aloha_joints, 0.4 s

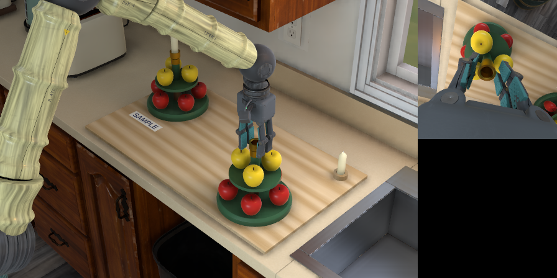R joints 149 0 -26 101 16 -51 156, 705 -447 1111, 0 0 -100, 15 99 0, 44. Torso joints 636. Camera -479 -1105 2112, 67 45 -59, 55 -84 -2
[2.605, 0.005, -0.449, 1.769, 0.282, -0.893, 2.719, 0.39, 0.636]

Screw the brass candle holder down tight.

[2.667, 0.166, -0.297, 1.770, -0.015, -0.872, 2.136, 0.39, 0.636]
